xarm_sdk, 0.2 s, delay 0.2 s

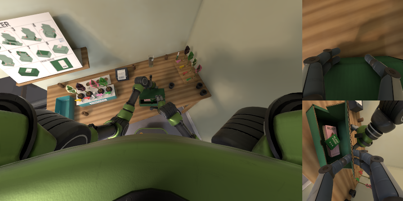R 384 -51 197, 82 20 -53, 54 2 84, 0, tips 0 -8 144, 12 6 146, -12 5 146. L 546 3 71, 34 2 -94, -10 -99 -5, 59, tips 0 39 145, 12 -37 146, -12 -38 146. Base. Head 0 69. Camera 88 -1 910, 36 0 -93, 0 -100 0
right.set_servo_cartesian([384.2, -51.3, 197.1, 122.0, -5.3, 100.5])
right.set_gripper_position(0)
right.move_thumb(0.0, -8.3, 144.0)
right.move_index(11.5, 5.7, 146.2)
right.move_middle(-11.5, 5.3, 145.9)
left.set_servo_cartesian([545.8, 3.5, 71.5, -176.8, -19.7, -7.0])
left.set_gripper_position(399)
left.move_thumb(0.0, 38.6, 145.3)
left.move_index(11.5, -37.4, 146.3)
left.move_middle(-11.5, -38.1, 146.5)
base.move(0.0, 0.0, 0.0)
head.move(-0.1, 68.7)

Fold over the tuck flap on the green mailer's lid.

right.set_servo_cartesian([380.6, -51.5, 186.8, 107.3, -3.1, 101.4])
right.move_thumb(0.0, 11.8, 132.9)
right.move_index(11.5, -14.2, 136.2)
right.move_middle(-11.5, -13.6, 135.9)
left.set_servo_cartesian([544.3, 3.5, 71.1, -176.7, -19.6, -7.2])
left.set_gripper_position(407)
left.move_thumb(0.0, 38.8, 145.3)
left.move_index(11.5, -37.6, 146.2)
left.move_middle(-11.5, -38.3, 146.2)
